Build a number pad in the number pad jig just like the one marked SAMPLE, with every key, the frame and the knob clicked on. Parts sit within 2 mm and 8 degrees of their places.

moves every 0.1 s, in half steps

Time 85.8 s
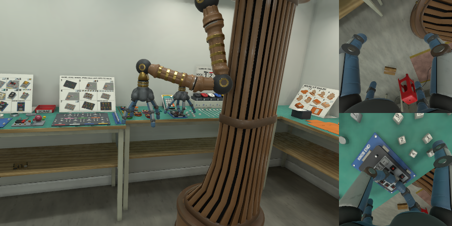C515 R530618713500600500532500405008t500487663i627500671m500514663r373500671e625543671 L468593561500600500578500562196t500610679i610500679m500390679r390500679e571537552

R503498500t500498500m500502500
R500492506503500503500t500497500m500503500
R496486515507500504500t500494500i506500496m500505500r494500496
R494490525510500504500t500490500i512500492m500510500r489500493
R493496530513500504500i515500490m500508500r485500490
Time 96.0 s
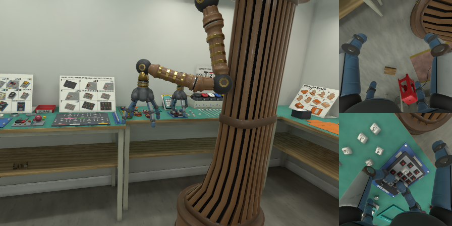C515 R527618721500600500405500469013t500483663i626500671m500516664r373500671e621541677 L468593561500600500578500562196t500610679i610500679m500390679r390500679e571537552

Rt500491499i513500492m500510499r487500491
Ri515500489m500508499r486500490
Ri511500491r490500492
Rt500499500i507500494r493500494
R503498500i505500496r496500496
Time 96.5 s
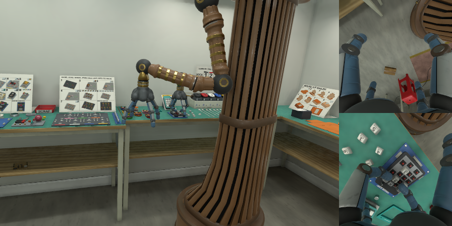C515 R527618721500600500405500469030t500475663i644500659m500525663r356500659e621541677 L468593561500600500578500562196t500610679i610500679m500390679r390500679e571537552

R503496500
R507492502
R514486506501500496500r499500499
R523486509503500492500
R531492512504500487500r499500500
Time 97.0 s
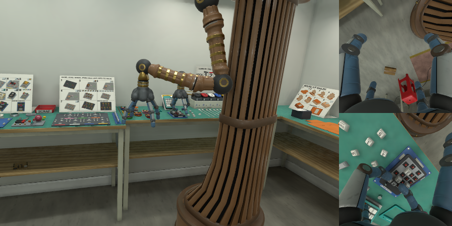C515 R530616723504600502405504469031t500475663i646500657m500525663r355500657e621541676 L468593561500600500578500562196t500610679i610500679m500390679r390500679e571537552

R528498509504500487500
R515502504
R506506500
R503508500
R503510500
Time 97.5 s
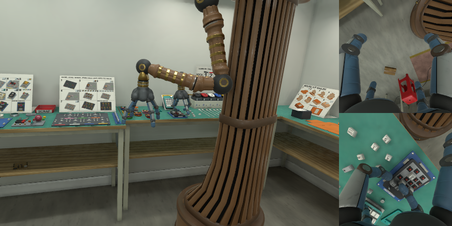C515 R533617724509600503405509469030t500475663i646500658m500525663r354500657e621541677 L468593561500600500578500562196t500610679i610500679m500390679r390500679e571537552

R503510500
R503510500
R503512500
Rm499502503
R504508499m499503504
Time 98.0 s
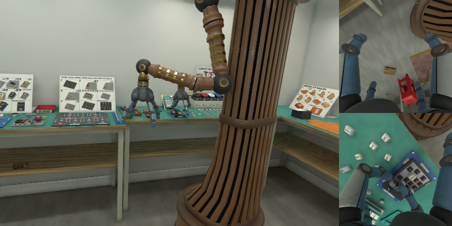C515 R533619724508600503405508469028t500475663i646500658m501522660r354500658e621541677 L468593560500600500578500562196t500610679i610500679m500390679r390500679e571537552

Rm499504505
Rm499504506
Rm499505506
Rm499506507
Rm499507507
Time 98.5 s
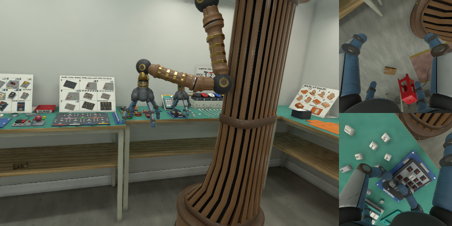C515 R533619724508600503405508469027t500475663i646500658m500521660r354500658e621541677 L468593561500600500578500562196t500610679i610500679m500390679r390500679e571537552

Rm498508507
Rm498509508
hold
R506502500m498510508
R506488500m498511508
R514476497499500499500m499511507
R537472492
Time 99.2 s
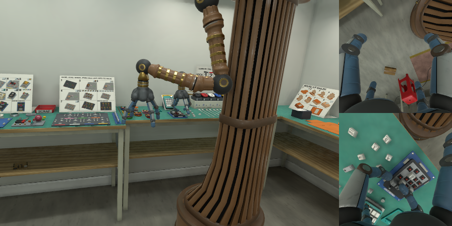C515 R533616724508600503405508469034t500475663i646500658m499529667r354500658e622542676 L468593561500600500578500562196t500610679i610500679m500390679r390500679e571537552

R562476487497498503500m501497497
R587486480497494508500m501493495
R595502480497494508500m501493495
R586520483497494506500
R565532490499496504500
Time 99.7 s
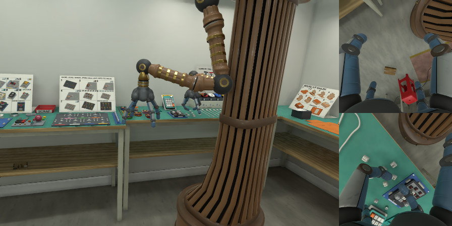C515 R553613719502600500406502465032t500475663i646500658m500526664r354500658e636544655 L468593560500600500578500562196t500610679i610500679m500390679r390500679e571537552

R541536493
R520526497e503498477
R509512497
hold
hold
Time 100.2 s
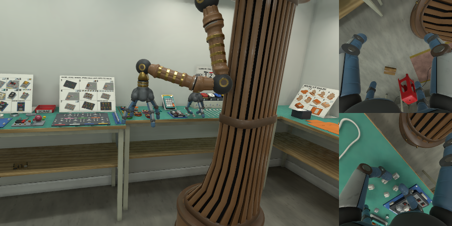C515 R560620718501600500407501464031t500475663i646500658m500525663r354500658e637544649 L468593561500600500578500562196t500610679i610500679m500390679r390500679e571537552

hold
hold
hold
hold
R503514500500498503500
R501526501
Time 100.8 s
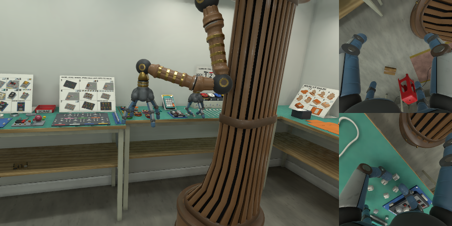C515 R560621718501600500407500463031t500475663i646500658m500525663r354500658e638544649 L468593561500600500578500562196t500610679i610500679m500390679r390500679e571537552

R503520500
R503510500
hold
hold
hold
Rt500505500m500494499
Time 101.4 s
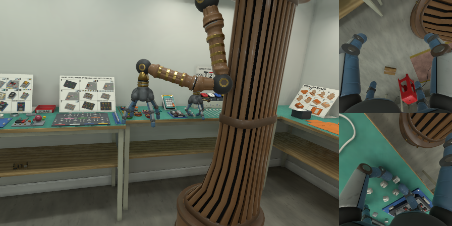C515 R560625718500600500407500463031t500475663i646500658m500525663r354500658e638544649 L468593561500600500578500562196t500610679i610500679m500390679r390500679e571537552

hold
Rm500495500
Rt500505500m500495500
Rt500505500m500495500
Rt500505500m500495500
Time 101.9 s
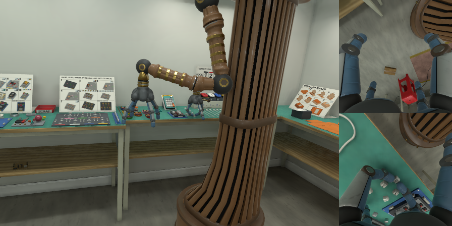C515 R560625718500600500407500463014t500483663i646500658m500517663r354500658e638544649 L468593561500600500578500562196t500610679i610500679m500390679r390500679e571537552

Rt500505500m500495500
Rt500505500m500495500
Rt500505500m500495500
Rt500501498i499500501m500497497r501500500
R501502499t500502497i494500505m500495495r504500504
